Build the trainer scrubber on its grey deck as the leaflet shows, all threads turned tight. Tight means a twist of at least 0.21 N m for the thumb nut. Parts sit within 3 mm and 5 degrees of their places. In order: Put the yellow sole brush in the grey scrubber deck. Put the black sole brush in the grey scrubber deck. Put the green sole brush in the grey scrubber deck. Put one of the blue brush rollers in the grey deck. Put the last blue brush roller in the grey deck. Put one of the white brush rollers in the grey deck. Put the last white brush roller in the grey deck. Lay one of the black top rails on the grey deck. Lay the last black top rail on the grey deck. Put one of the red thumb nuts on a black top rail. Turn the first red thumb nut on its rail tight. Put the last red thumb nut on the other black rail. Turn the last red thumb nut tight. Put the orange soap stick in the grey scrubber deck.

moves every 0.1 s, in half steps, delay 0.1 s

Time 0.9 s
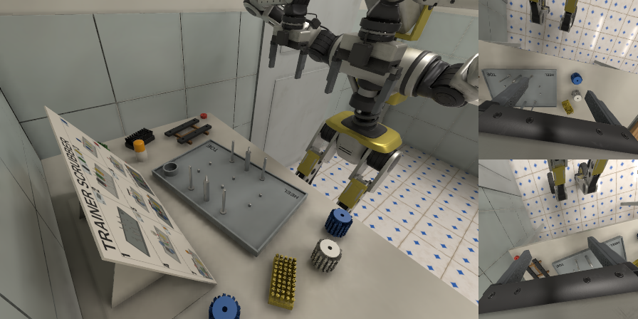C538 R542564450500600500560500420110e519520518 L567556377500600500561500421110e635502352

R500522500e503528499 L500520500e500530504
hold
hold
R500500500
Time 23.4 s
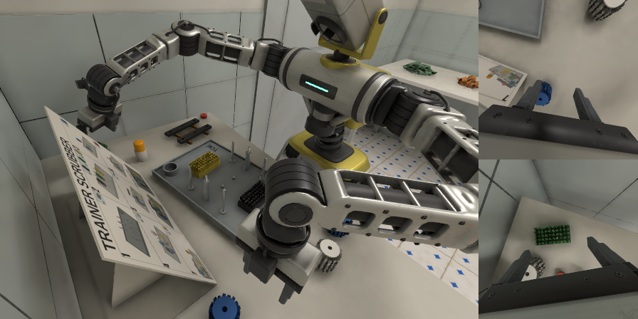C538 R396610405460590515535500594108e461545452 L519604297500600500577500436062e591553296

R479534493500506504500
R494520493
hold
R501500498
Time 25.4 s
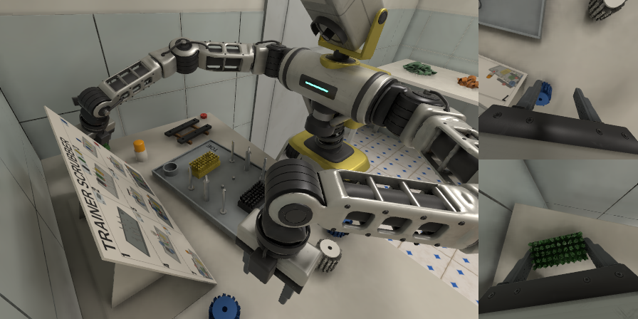C538 R391620405458589519542500591093e461553445 L519604297500600500577500436062e591553296

R561450509502462505500
R576454504502452505500e512450590
R588458496500444504500
R599462488501438503500
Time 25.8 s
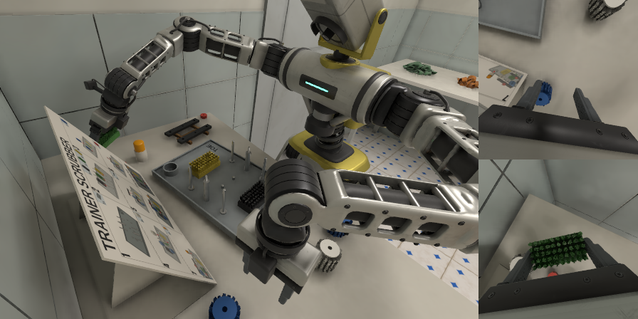C538 R404609406450586507514500599093e462541464 L519604297500600500577500436062e591553296

R604468481500432500500
R607478474500428500500
R608488470501426498500
R609496468502426496500e514504539
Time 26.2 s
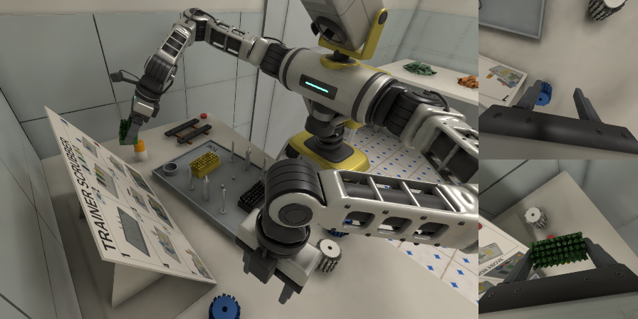C538 R426602402452585481464500593093e466539482 L519604297500600500577500436062e591553296

R607500467502426496500e512502529
R606506471502424496500e508506521
R603510472503424497500
R599510472503424497500
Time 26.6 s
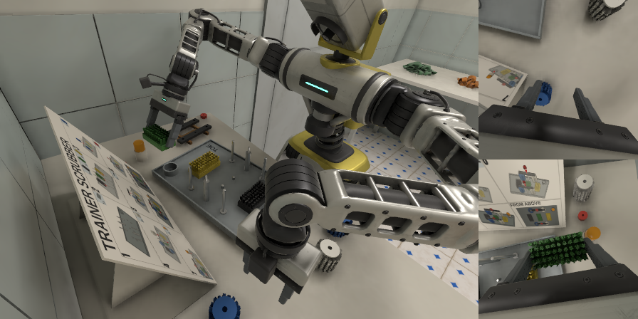C538 R450602396471587460419500559093e469540489 L519604297500600500577500436062e591553296

R596512473503424497500
R593512474503424499500
R592514474502426501500e487494464
R586514471502428501500e484492450
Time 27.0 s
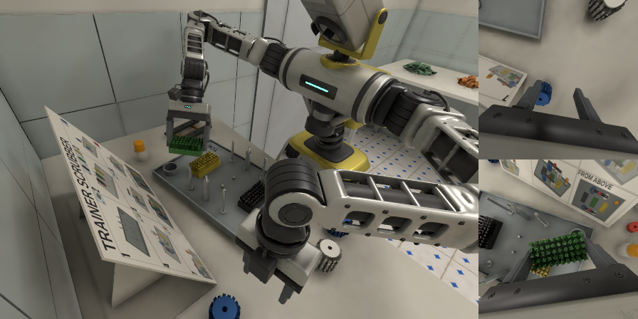C538 R472604390498588453400500505093e468541487 L519604297500600500577500436062e591553296

R581514469503430499500e481498442
R575514467503432499500e481502433
R569518466500434500500e483508423
R562528466500438500500
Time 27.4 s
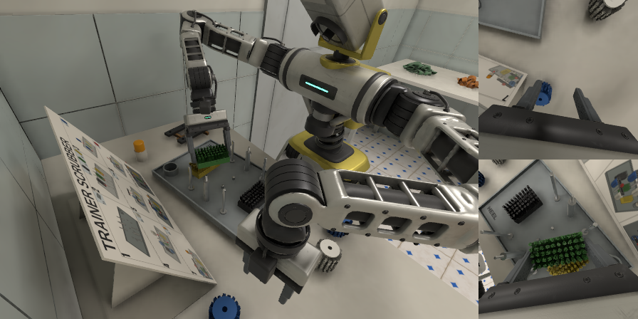C538 R490608384522589460412501453093e464540474 L519604297500600500577500436062e591553296

R550536474500450500500
R529540484499470502500
R512534492497488501500
hold
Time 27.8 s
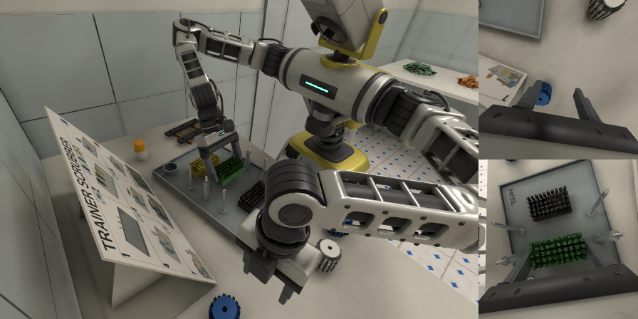C538 R501615378534589471435500424093e461544459 L519604297500600500577500436062e591553296

R500504500500500500500
hold
hold
R497502501
R497508501
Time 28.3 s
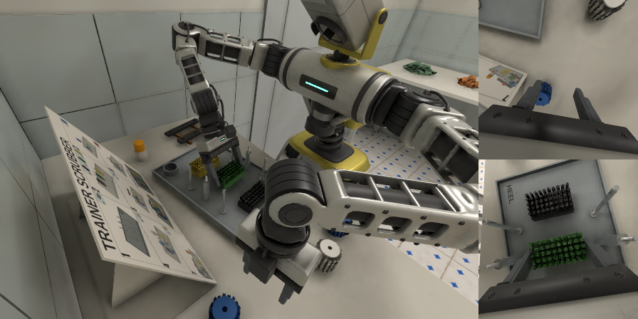C538 R502618378535589471436500423093e461545458 L519604297500600500577500436062e591553296

R497514501
R498516499
R500518500
R500520500
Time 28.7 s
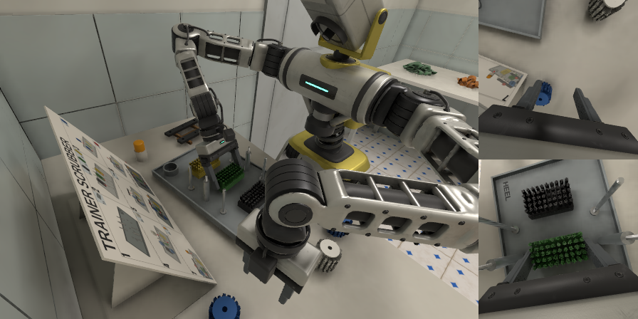C538 R501621378535589471436500423093e461547458 L519604297500600500577500436062e591553296

R500512500
hold
hold
R500504500500500500515
hold
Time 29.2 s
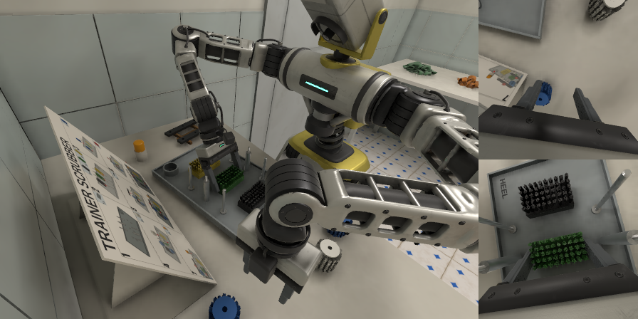C538 R501622377535589471436500423093e461548457 L519604297500600500577500436062e591553296

R500502500
hold
R500486500 L496502498500492500506
R500464500 L487506495500478500500
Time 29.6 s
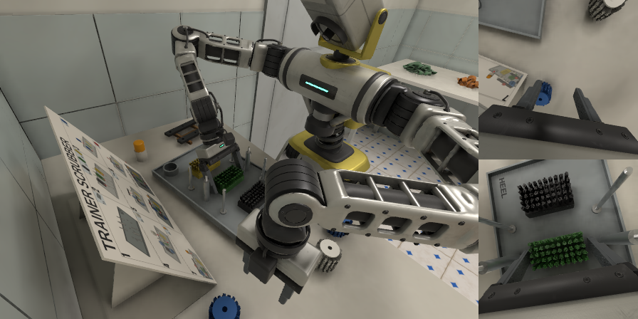C538 R501623378535589471436500423109e461548457 L519604297500600500577500436062e591553296

R500438500e505464513 L478510491500460500500
R502420501 L469512487500442500500
R511414500503500503500 L463516484500432500500
R528416501506500507500 L459518485500428500500e460498511
